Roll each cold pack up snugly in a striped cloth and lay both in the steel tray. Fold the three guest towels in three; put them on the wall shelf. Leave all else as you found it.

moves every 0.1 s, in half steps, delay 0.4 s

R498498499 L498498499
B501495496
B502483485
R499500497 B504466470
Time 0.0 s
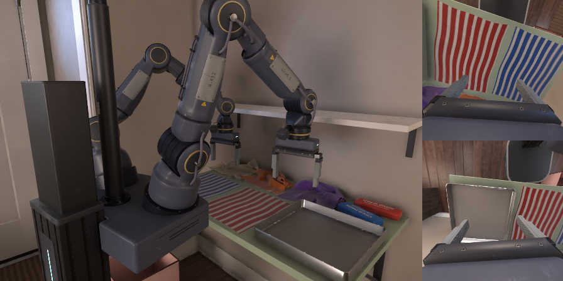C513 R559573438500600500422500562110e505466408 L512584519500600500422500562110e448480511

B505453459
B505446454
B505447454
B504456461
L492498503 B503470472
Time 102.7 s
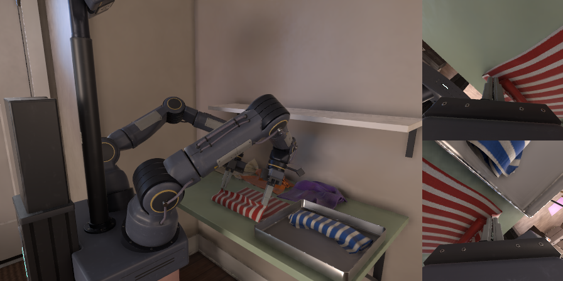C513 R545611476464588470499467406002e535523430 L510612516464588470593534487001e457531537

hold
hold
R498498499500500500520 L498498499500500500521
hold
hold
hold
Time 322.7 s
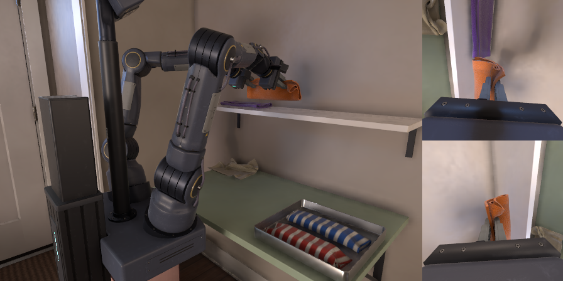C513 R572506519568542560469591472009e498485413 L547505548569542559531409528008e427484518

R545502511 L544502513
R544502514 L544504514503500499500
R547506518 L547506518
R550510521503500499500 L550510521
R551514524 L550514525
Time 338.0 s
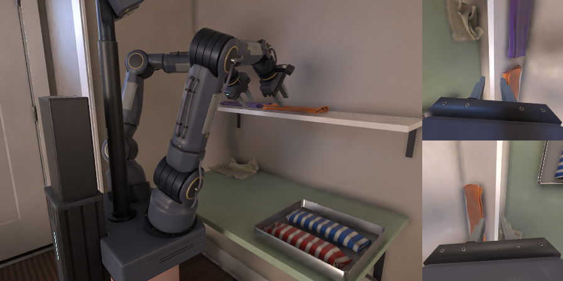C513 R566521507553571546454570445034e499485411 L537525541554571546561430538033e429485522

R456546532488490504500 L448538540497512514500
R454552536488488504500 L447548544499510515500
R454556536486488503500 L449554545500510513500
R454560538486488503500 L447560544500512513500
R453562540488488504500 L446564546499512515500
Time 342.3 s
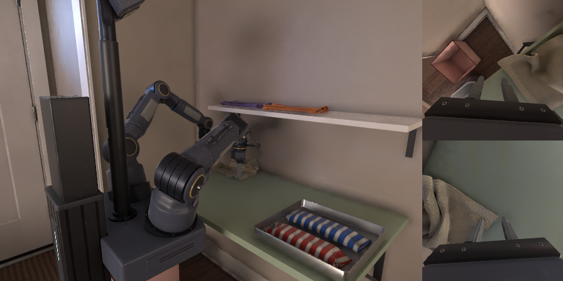C513 R533617572500600499493499400040e518543496 L490614605501600500600499493039e436513564

R504504495506498500500
R506508496509496499500
R505512498509494499500
R503512499
R501510498
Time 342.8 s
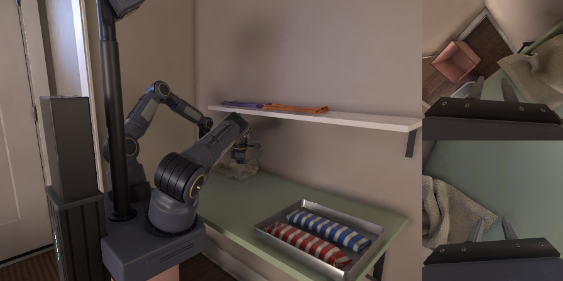C513 R533618572500600501493501400040e519542496 L490614605501600500600499493039e437513564

R499508497
hold
hold
R499500497
hold
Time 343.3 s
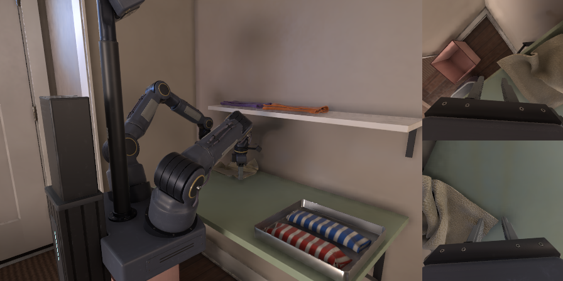C513 R534621572500600505496505400040e521541494 L490614605501600500600499493039e437513564

hold
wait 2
R501502498
R501504498
R499506497
R499504497
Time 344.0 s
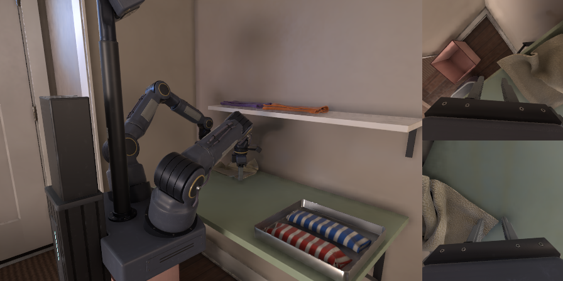C513 R534621572500600505496505400040e521541494 L490614605501600500600499493039e437513564

R500504496500500500495
hold
R499504497
R499504497500500500500
hold
R500504496500500500497
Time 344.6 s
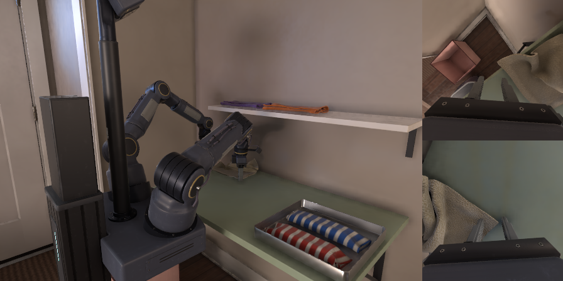C513 R534622572500600506496506400040e521542494 L490614605501600500600499493039e437513564

hold
hold
R500504494497500501496
hold
R500506494498500499493
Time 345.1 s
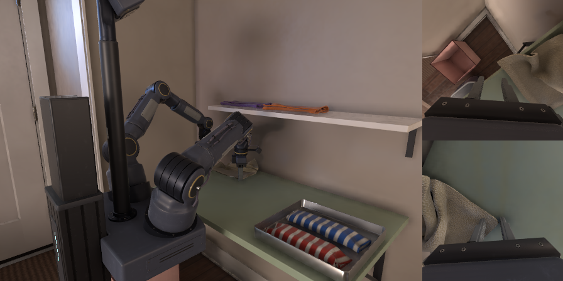C513 R534622572500600507496507400032e521542494 L490614605501600500600499493039e437513564

hold
R498506495498500499494
R500504496
R498504493497500501494
R498506493
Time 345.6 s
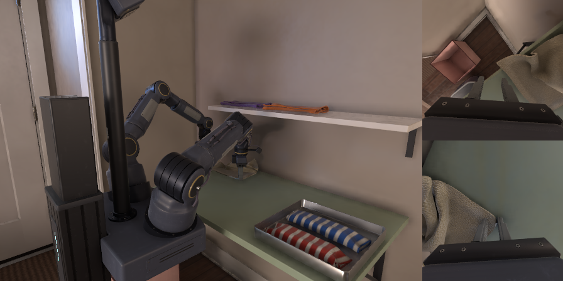C513 R534622572500600506496506400022e522542494 L490614605501600500600499493039e437513564

R498506495500500500497
R500504496
hold
hold
hold
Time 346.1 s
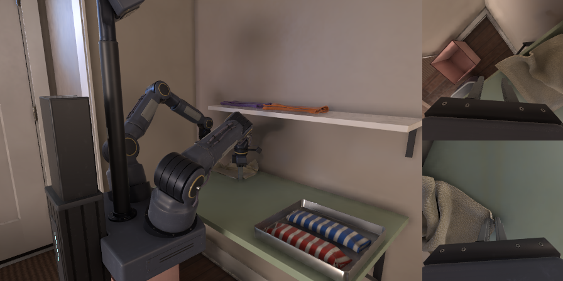C513 R534622572500600506496506400006e521542494 L490614605501600500600499493039e437513564

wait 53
R499504491
R500502487497498501500
R503498482
R505494476496500500500
R509494469498500499495
R510494467
R513496466500500500500
